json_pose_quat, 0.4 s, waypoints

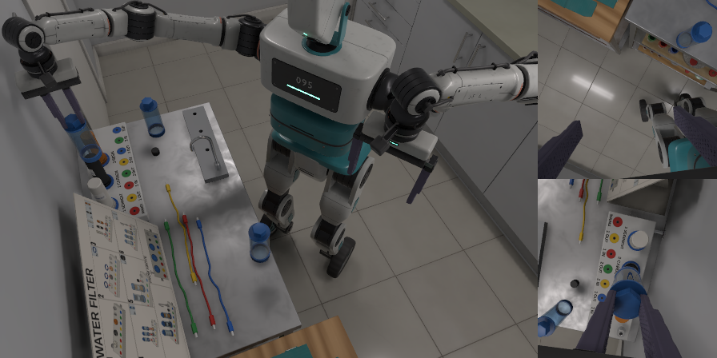R 538 -468 1167, -1 1 -100, 85 -53 -1, 32. L 325 296 1228, 0 0 -100, 0 -100 0, 128. Base. Camera 893 378 1962, -49 -32 -81, -55 84 0
{"right": {"position": [0.538, -0.468, 1.167], "rotation": [0.008, -0.875, -0.485, 0.001], "gripper": 0.032}, "left": {"position": [0.325, 0.296, 1.228], "rotation": [0.001, -1.000, 0.000, 0.000], "gripper": 0.128}, "base": [0.000, 0.000, 0.000]}

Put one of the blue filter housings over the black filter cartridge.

{"right": {"position": [0.544, -0.473, 1.103], "rotation": [0.002, -0.859, -0.512, -0.002], "gripper": 0.022}, "left": {"position": [0.325, 0.297, 1.228], "rotation": [0.000, -1.000, 0.000, 0.000]}}
